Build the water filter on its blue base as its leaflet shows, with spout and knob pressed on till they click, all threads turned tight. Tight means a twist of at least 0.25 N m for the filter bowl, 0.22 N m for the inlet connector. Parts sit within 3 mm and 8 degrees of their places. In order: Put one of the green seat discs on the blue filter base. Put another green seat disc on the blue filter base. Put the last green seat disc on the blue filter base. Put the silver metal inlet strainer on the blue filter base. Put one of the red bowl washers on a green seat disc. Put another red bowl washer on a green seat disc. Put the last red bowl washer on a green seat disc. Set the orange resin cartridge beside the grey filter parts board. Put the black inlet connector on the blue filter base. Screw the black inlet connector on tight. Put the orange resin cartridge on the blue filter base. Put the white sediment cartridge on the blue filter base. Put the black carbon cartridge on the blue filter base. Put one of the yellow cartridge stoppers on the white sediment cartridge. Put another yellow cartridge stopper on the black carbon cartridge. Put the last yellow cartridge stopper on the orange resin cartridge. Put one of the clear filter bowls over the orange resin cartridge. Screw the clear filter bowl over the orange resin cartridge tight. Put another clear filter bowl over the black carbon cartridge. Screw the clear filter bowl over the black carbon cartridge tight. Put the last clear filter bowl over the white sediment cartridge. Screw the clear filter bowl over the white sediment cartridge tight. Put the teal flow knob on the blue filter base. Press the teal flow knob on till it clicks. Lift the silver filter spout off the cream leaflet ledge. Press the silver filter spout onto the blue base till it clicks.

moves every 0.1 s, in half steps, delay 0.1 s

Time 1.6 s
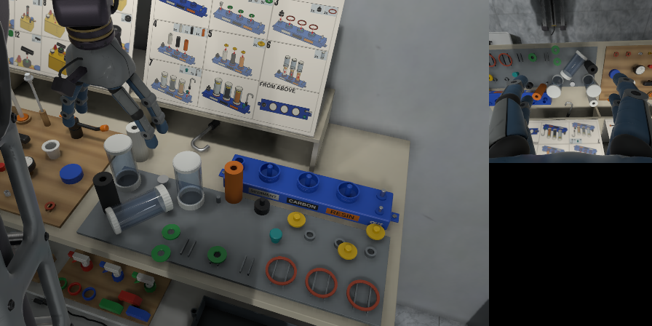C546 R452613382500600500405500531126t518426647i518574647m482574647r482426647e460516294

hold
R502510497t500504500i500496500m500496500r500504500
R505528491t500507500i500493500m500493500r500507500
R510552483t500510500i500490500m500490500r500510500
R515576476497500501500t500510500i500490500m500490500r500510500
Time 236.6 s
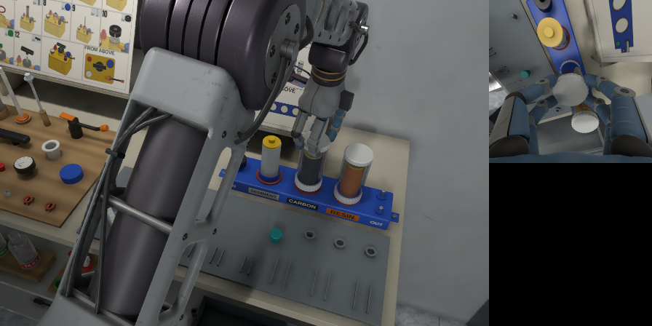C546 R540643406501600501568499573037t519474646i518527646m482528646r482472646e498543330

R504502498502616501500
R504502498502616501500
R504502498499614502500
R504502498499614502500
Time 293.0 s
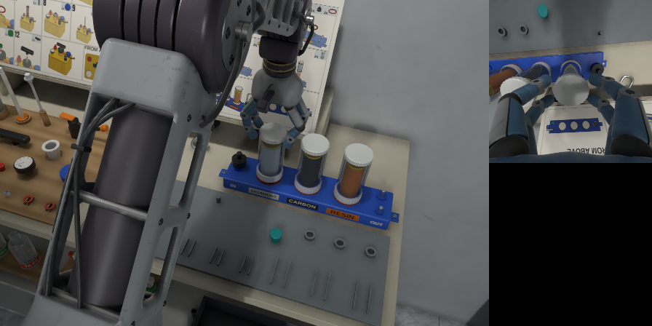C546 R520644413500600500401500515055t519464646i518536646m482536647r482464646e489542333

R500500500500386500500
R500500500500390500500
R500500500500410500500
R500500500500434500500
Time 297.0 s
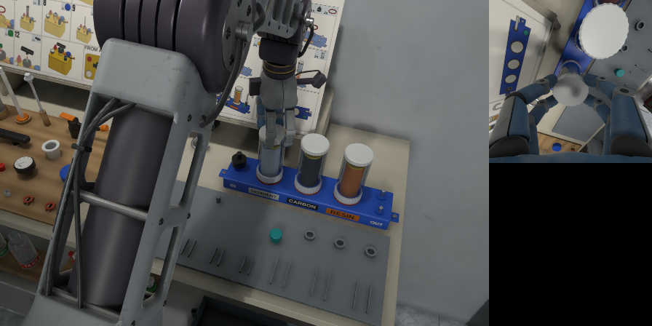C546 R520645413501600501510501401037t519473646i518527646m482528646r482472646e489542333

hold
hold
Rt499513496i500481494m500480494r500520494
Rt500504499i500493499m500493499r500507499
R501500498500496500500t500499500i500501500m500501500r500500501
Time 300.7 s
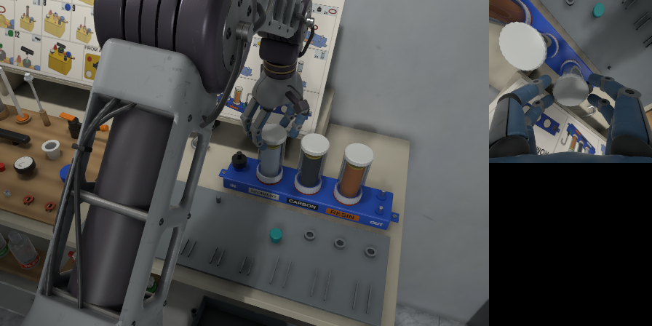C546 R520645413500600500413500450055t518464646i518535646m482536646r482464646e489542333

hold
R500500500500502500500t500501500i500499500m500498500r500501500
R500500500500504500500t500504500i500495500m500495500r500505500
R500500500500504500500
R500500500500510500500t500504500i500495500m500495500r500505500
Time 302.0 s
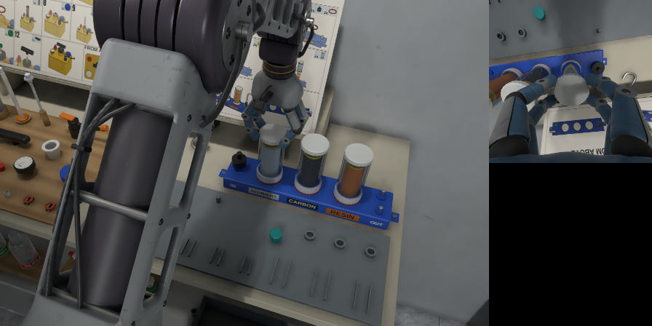C546 R520645413501600500414500552041t518473646i518530647m482532647r482470646e489542333

R502500501500584500500t500517494i500472490m500472490r500526491
R503500499500554500500m500474491
R503500499500540500500
R503500499500536500500
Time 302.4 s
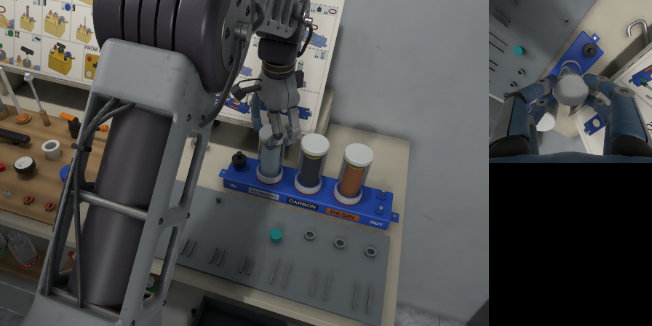C546 R520645413501600500467500594037t519474646i518527646m482528646r482472646e489542334

R503500499500536500500
R503500499500536500500
R503500499500536500500
R503500499500536500500
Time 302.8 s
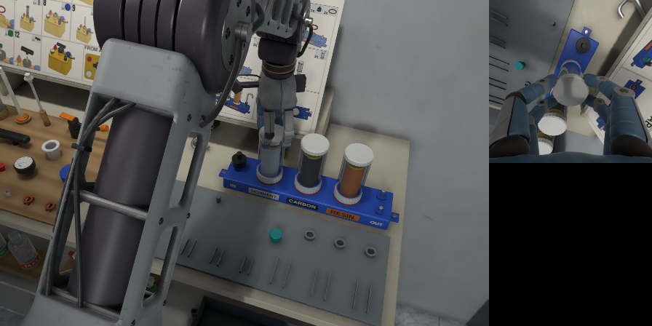C546 R520645413500600500494500600037t519474646i518527646m482528646r482472646e489542334

R503500499500536500500
R503500499500536500500
R503500499500536500500
R504500498500536500500
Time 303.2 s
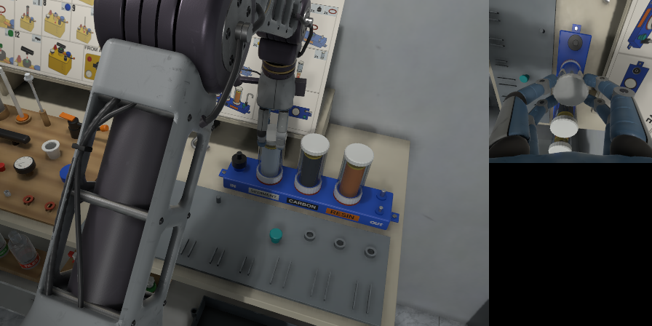C546 R520645413500600500518500598037t519474646i518527646m482528646r482472646e489542334

R502500497500538500500
R502500497500538500500
R501500498500536500500
R504500498500536500500
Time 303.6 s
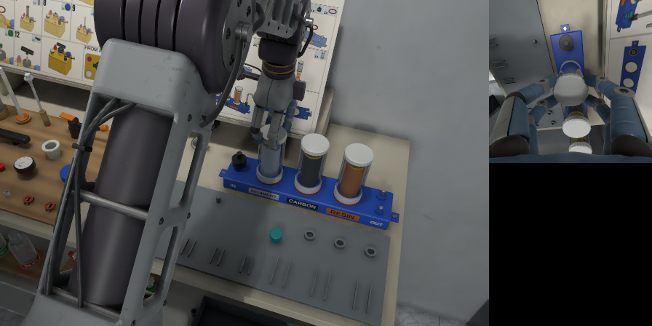C546 R520645413500600500548500588037t519474646i518527646m482528646r482472646e489542334

R504500498500536500500
R502500497500536500500
R502500497500536500500
R502500497500536500500
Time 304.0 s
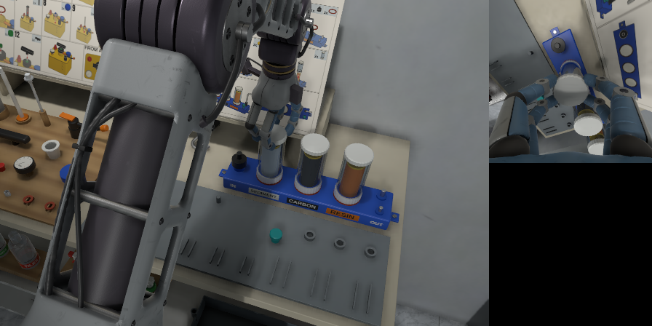C546 R520645413500600500570500571037t519474646i518527646m482528646r482472646e489542334

R502500497500536500500
R502500497498536499500
R502500497498536499500
R502500497500536500500
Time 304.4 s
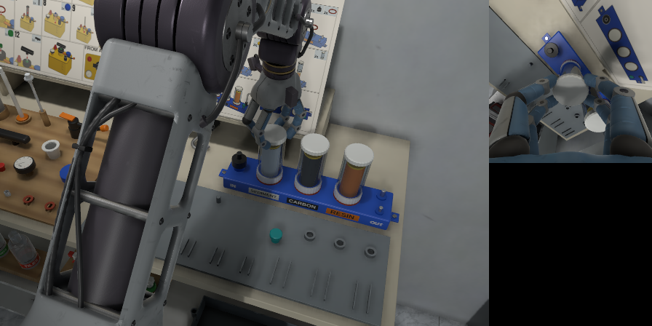C546 R520645414500600500585500553037t519474646i518527646m482528646r482472646e489542334

R502500497500528500500
R500500500500492500500
hold
R500500500500494500500
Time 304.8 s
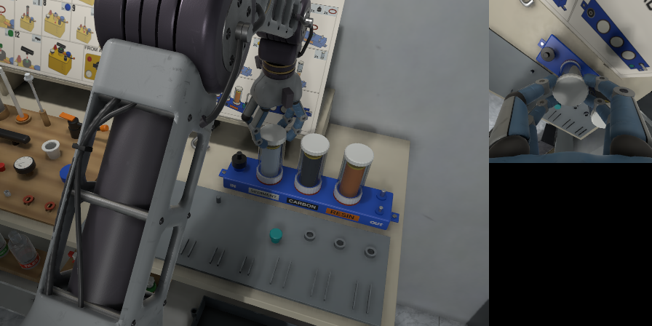C546 R520645414500600500590500544037t519474646i518527646m482528646r482472646e489542334

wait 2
Rt499511497i501483495m501484496r501517496
Rt500503499i500496499m500496499r500504499
Rt500499500i500501500m500501500r500499500
hold
R500500500t500499500
Rt500499500i500501500m500501500r500499500
Rt500496500i500503500m500503500r500497500
Rt499493500i500508500m500507500r500494500
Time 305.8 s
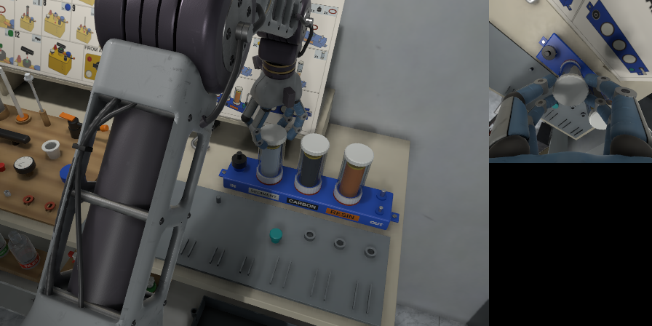C546 R520645414500600500590500545042t519471646i518529646m482530646r482469646e489542334

Rt499493500m500508500r500494500
Rt499496500i500505500m500504500r500497500
Ri500501500m500501500
Rm500499500
hold
R500498500
hold
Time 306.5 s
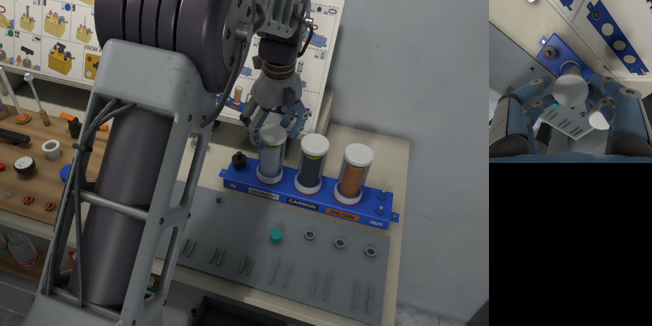C546 R520645414500600500589500545056t518464646i518536646m482536646r482464646e489542334

hold
R501494498
R500476496
R500462484500506500500
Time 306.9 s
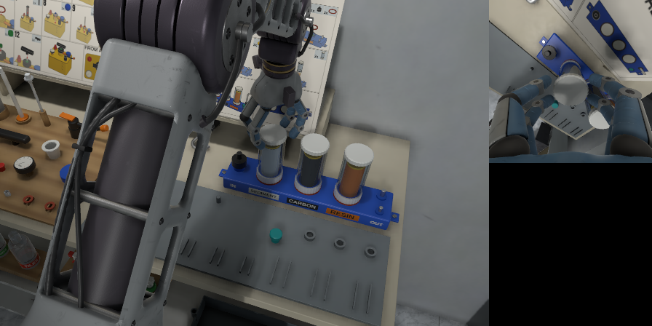C546 R520644413500600500589500545056t518464646i518536646m482536646r482464646e489541333

R506462452500522500500
R511468425500538500500
R511480413500552500500
R510500415500558500500
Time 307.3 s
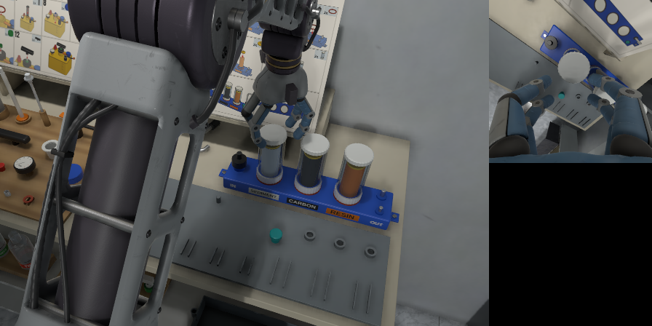C546 R521636401500600501597499525056t518464646i518536646m482536646r482464646e487532321

R511524417500558500500
R509550424497554501500
R507580439497544501500
R506602456500532500500
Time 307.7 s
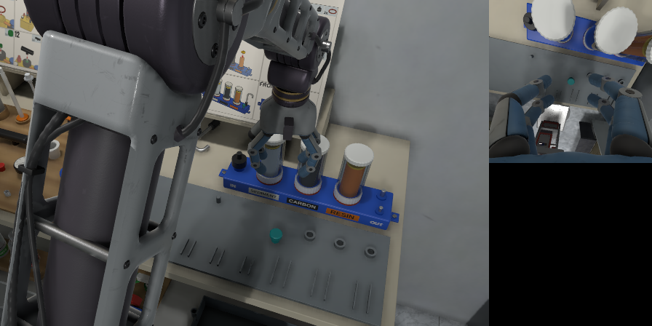C546 R523644384500600500599500483056t518464646i518536646m482536646r482464646e488528315

R502612473500520500500
R502604485498512499500
R501580494500506500500
R499552497
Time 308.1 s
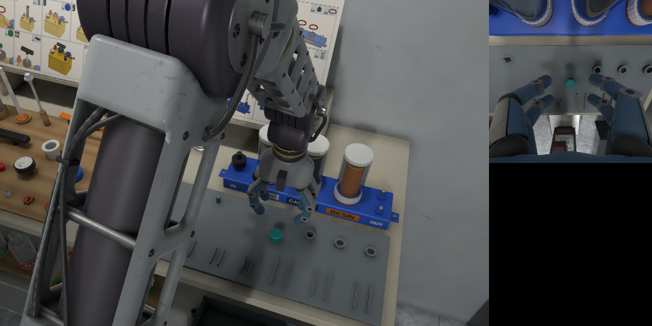C546 R523665379500600500595500470056t518464646i518536646m482536646r482464646e492534322

R501524498501500498500
R500506500
hold
hold
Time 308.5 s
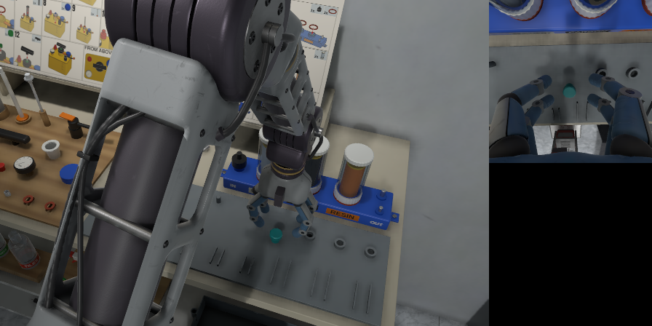C546 R523672378501600500595499469056t518464646i518536646m482536646r482464646e494537325

R500506500500502500500t500502500i500498500m500498500r500502500
R499516502t500505500i500495500m500495500r500505500
R499522502
R500522500t500504500i500495500m500495500r500505500
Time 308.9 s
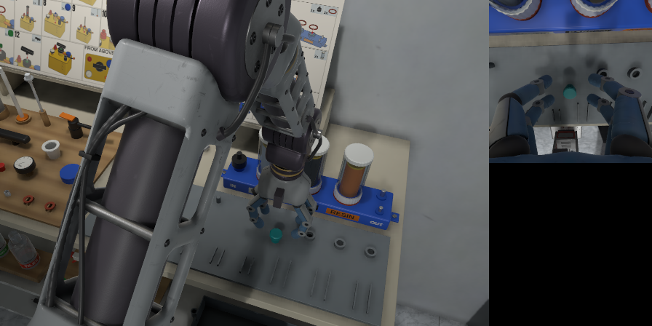C546 R523674379501600500595499468050t518467646i518533646m482534646r482467646e495538326

R500520500t500504500i500495500m500495500r500504500
R500518500499500502500t500504500i500495500m500495500r500504500
Rt500501500i500499500m500499500r500501500
Rt500504500i500493499m500493499r500507499
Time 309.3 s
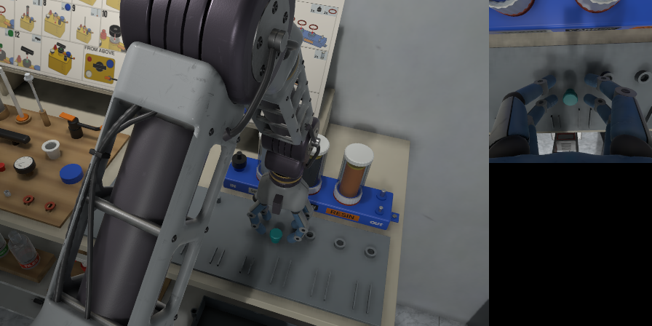C546 R523678379500600500595500468041t518471646i518528646m482529646r482471646e496540328

R500500500t500500501i500499500m500499500r500501500
Rt500502500i500495499m500495499r500504499
Ri500500501m500500501r500500501
Rt500504500i500496501m500496501r500503501
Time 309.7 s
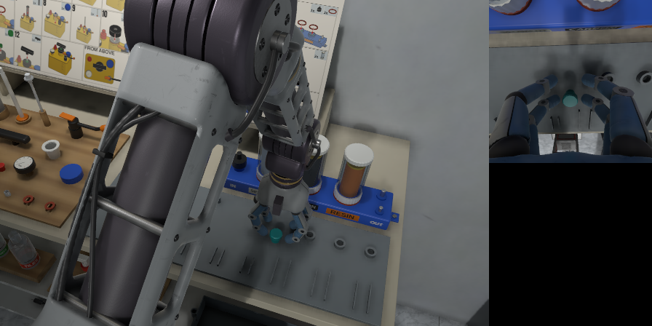C546 R523678379500600500595500468034t518474646i518524646m482524646r482475646e496540328

Rt500507501i500494501m500494501r500506501
Rt500510500i500495500m500495500r500510500
Rt500505500i500494500m500494500r500505500
Rt500505500i500495500m500495500
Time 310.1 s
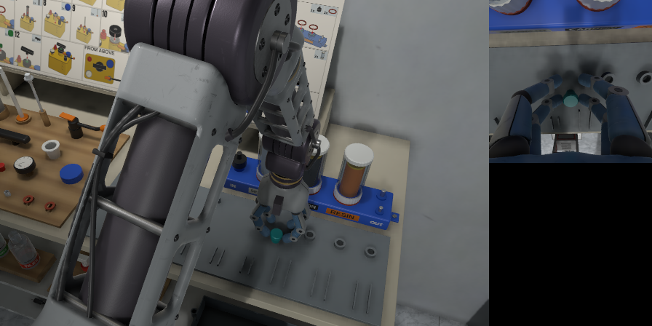C546 R523678379500600500595500468021t518482647i518520647m482520647r482480647e496540328

Rt500502499i500494498m500493498r500505498
Rt500507497i500489495m500487495r500513495
R502498501t500511495i500484492m500481491r500520492
R507484497i500486494m500480492r500520492
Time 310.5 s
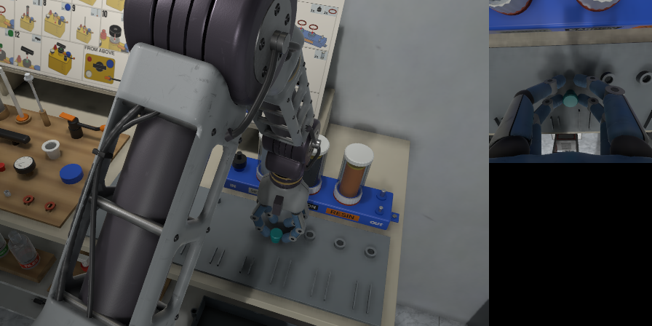C546 R523678379500600500595500468002t518490644i518507643m482518646r482481646e496540328

R518468490500504500500m500481492r500520492
R547462477500514500500t500501500i500499500m500485494r500516494
R573466465500524500500t500494502i500509503m500495498r500506498
R587470457500532500500t500493503i500510504m500496499r500505499
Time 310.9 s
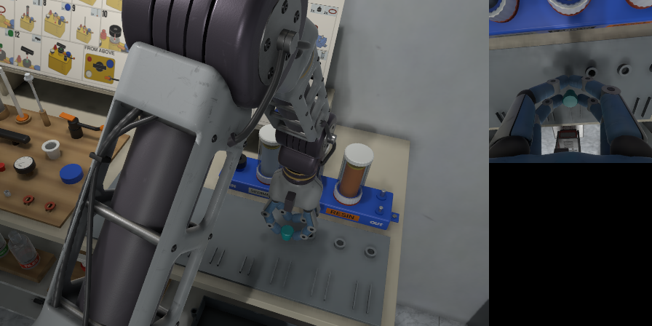C546 R533671374500600500591500459000t518490644i518506642m482518646r482481647e499537322

R590476457500540500500t500496501i500505502m500493498r500508498
R592480458500544500500t500504498i500494498m500485495r500515495
R592482460501546498500t500510496i500487494m500480492r500521492
R591482466499548497500
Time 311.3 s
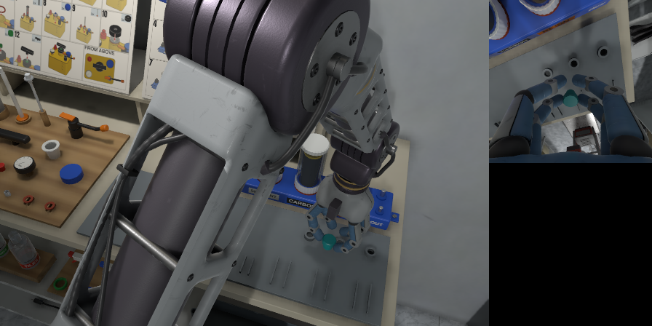C546 R552666364500600501573501432000t518491643i518506642m482518646r482481647e508536315

R593482477498550499500t500504498i500494497r500520492
R592486500500550500500t500497501i500503502m500490496r500510496
R585488526500548500500t500492503i500509504m500496499r500504499
R564490560498546499500
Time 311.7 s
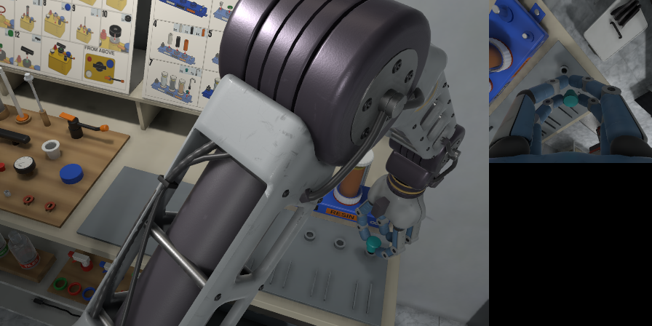C546 R570663362500600501547501412000t518490643i518506642m482518646r482481647e515539313

R544496585499542497500t501500500i500501500m500489496r500511496
R528504597501536498500t500508496i500489495m500481492r500519492
R520508590500530500500t500510496i500487494m500480492r500520492
R512518568500518500500
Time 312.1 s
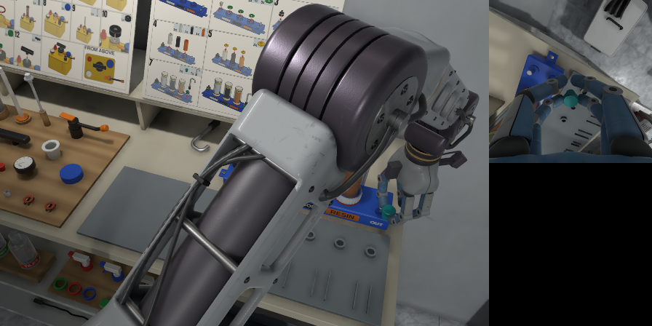C546 R580663383500600500516500401000t518492643i518504642m482518646r482482646e522554325

R507522539501508498500t500501500i500499499m500484494r500515494
R503516518t500493503i500509504m500495499r500505499
Ri500509504m500496499r500504499
Rt500496501i500505502m500493498r500508498
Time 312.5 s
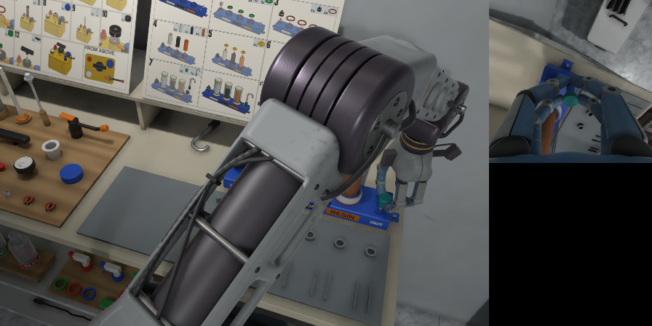C546 R581666388501600500512500401003t518488645i518508643m482518646r482481646e523559328

Rt500505498i500493497m500485494r500515494
Rt500510496i500487494m500480492r500520492
R498502499r500520492
R497504498501500503500t500504498i500494497
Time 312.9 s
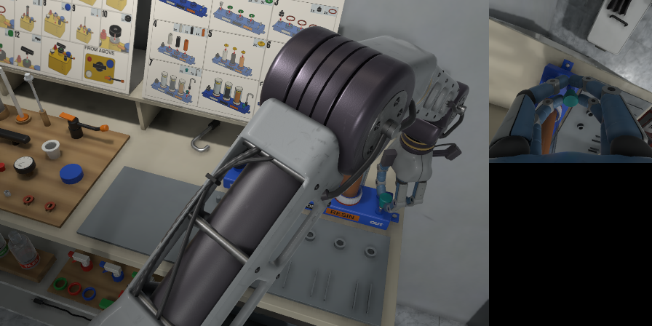C546 R581666388501600500512500401000t518492643i518504642m482518646r482482646e523559328

R498506499t500499500i500501500m500487495r500513495
R500508500500500500500t500493503i500510504m500496499r500504499
R500510500
R500512500t500498500i500503501m500491497r500509497
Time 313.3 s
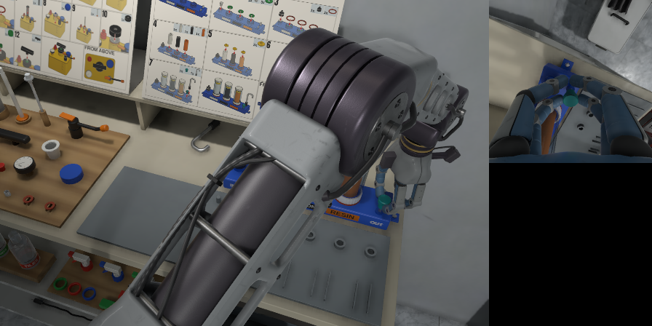C546 R581667388500600500512500401005t518488645i518509644m482518646r482481646e523559328

R500512500t500506497i500491496m500483494r500517494
R500512500t500509496i500486494m500480492r500520492
R500510500i500489495
R500506500i500495497
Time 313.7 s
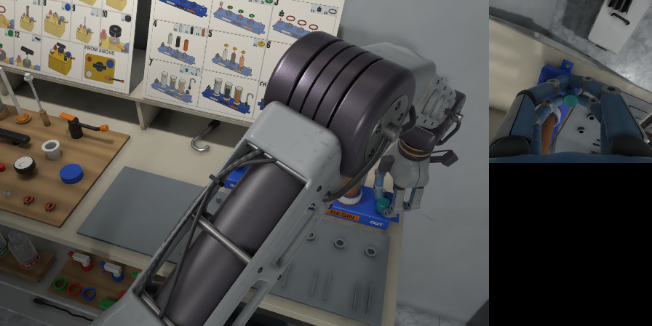C546 R581670388500600500512500401000t518492643i518504642m482518646r482482646e524560329

Rt500497501i500505502m500491497r500509497
Rt500493503i500510504m500496499r500504499
hold
Rt500498501i500503501m500493498r500507498
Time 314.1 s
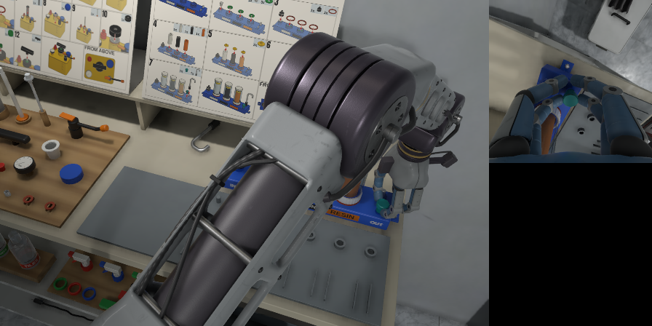C546 R581670388500600500512500401009t518486645i518511645m482518646r482481646e524560329

Rt500498500i500503500m500496498r500504498
Rt500493501i500508502m500502500r500499500
Rt500490501i500512502m500505500r500495500
Rm500506500
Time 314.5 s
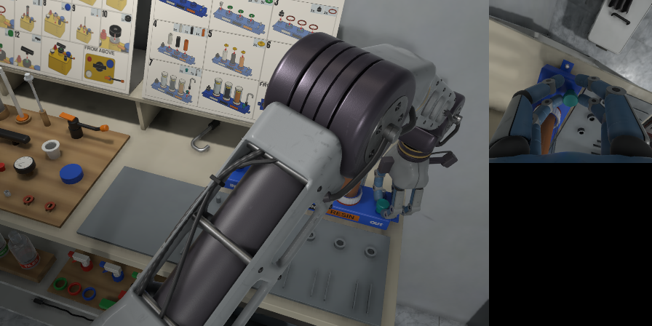C546 R581670388500600500512500401018t518482646i518516646m482520646r482480646e524560329

Rr500496500
Rm500502500
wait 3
R500498500r500501500
hold
